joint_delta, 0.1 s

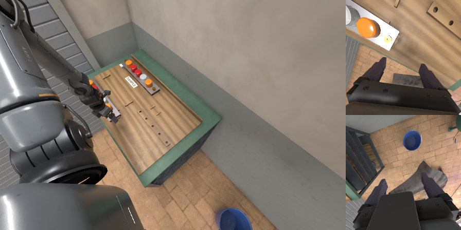R joints -36 132 16 130 -49 9 153, 363 -337 267, 0 0 -100, 0 -100 0, 94. L joints -6 122 -77 124 -5 -2 -56, 91 568 143, 0 1 -100, 44 -90 -1, 88. Torso joints 596. Base. Head 55 61. Camera 197 54 831, 27 40 -87, 82 -57 0

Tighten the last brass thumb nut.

L513502489545500460574505 B500500500
